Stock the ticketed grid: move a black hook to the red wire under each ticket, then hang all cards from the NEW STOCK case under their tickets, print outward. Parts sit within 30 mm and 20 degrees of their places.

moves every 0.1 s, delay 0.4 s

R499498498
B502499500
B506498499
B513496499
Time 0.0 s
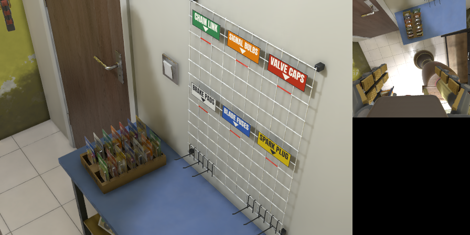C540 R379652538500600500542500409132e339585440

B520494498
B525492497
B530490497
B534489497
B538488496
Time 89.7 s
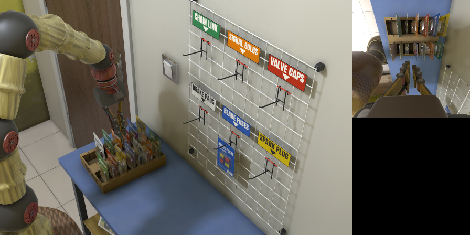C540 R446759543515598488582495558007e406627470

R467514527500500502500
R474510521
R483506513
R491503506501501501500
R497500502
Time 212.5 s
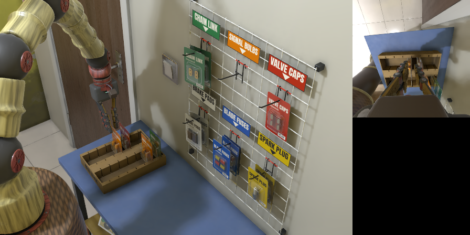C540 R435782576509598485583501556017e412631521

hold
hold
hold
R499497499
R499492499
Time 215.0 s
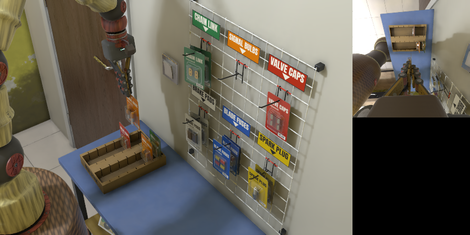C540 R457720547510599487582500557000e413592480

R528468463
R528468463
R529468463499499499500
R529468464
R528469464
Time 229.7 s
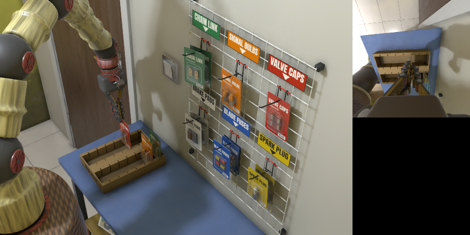C540 R442771581510598486583500556000e415627518

R499458496
R500469489
R500478480
R505482472
R515480467
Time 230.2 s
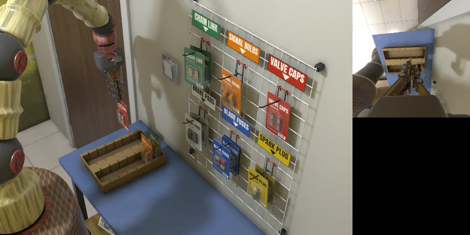C540 R442749580510598486583500556000e413615511

R523477464
R527476462
R528475461499499500500
R528474461
R528474461
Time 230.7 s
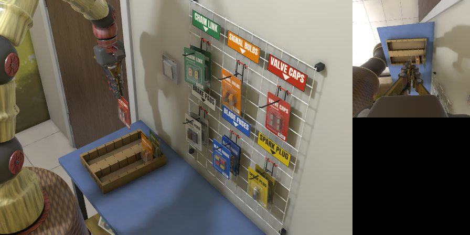C540 R448736565510599486583500556000e414602496

R529475460
R529475460
R529474461499499499500
R529474461
R528474460
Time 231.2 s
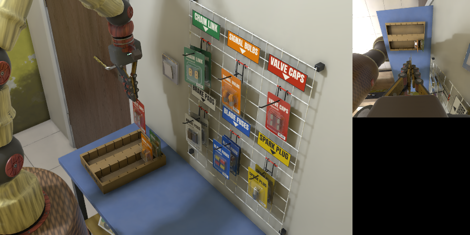C540 R462725547509599486582500557000e416594483

R529474460499499500500
R529474460
R529474461
R529474461
R529474461500499499500
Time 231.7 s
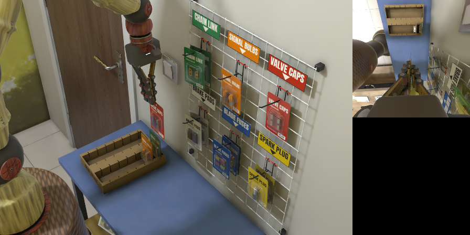C540 R478712526510599486582500558000e416587467

R529474460
R529474460
R530474461
R529474461
R529474461499499500500
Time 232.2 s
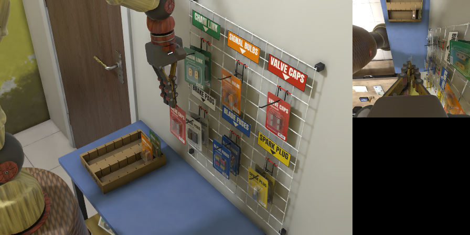C540 R494699505510599487581500559000e415582454

R529474460
R530474460
R529475461
R529475463499499499500
R529478469
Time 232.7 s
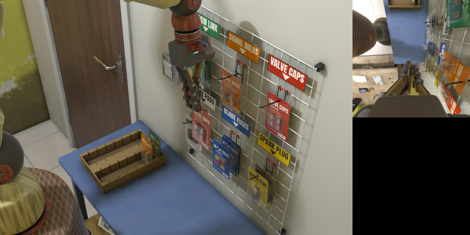C540 R510685484510599487580500560000e415580447

R530482479
R530488493
R531491505
R526494511
R516498510
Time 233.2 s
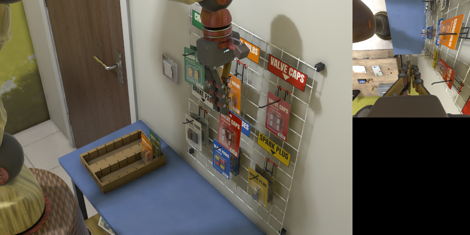C540 R526673466510599487580500561000e420580443

R506498505
R500497501
hold
hold
hold
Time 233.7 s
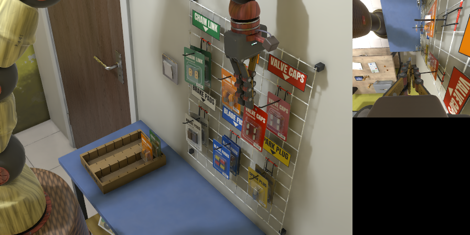C540 R540671469510598486580501561000e433584447

hold
R500499499
hold
hold
R499499499
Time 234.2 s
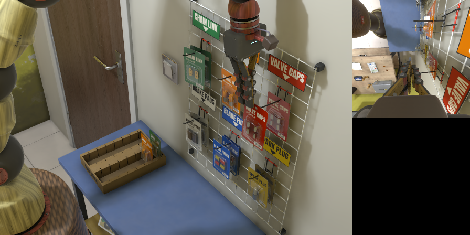C540 R540671469510598486580500561000e433584447

R500499500
R502499502500501499500
R503499503
R503500503
R502500502
